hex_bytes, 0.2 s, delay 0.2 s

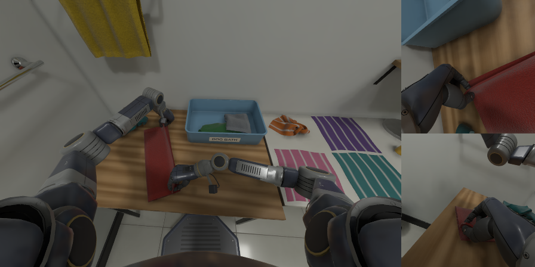R -115 590 162, -45 84 -30, -89 -44 9, 0, tips 15 39 123, 16 56 125, 7 45 63, -10 43 56, -22 42 51. L -219 589 516, -52 85 -1, -75 -46 -48, 0, tips 16 -39 123, 16 -54 124, 7 -45 63, -10 -43 56, -22 -42 51. Base. Head 0 52. Camera 615, 0 79 61, 100 0 0

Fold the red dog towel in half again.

8047F77E8800800800E627FF7AE80E7F984C80F7FA7F98268017F881B80180580E7FA7F27EF800800800E9480284B8087FD7B780880180783380180A82B7F4800802800800800800800
